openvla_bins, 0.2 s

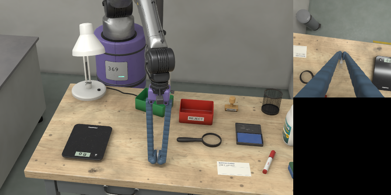R 42 233 1690, -1 88 48, -99 -7 11, 3. Camera 2074, 0 -83 -56

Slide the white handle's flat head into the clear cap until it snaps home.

127 127 133 128 130 129 0
